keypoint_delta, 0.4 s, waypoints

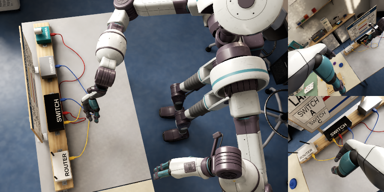R -62 1549 478, 19 61 -77, -66 66 36, 10, tips 22 37 153, 23 79 155, 8 55 93. L 268 1184 176, 0 100 0, 99 0 13, 119, tips 21 14 152, 30 -130 154, 6 -130 154. Base. Camera 1711, 12 92 36, 99 -12 0

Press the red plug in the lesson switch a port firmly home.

R521453524493563558486540549t500500500m500500500 L500500500 B500500500
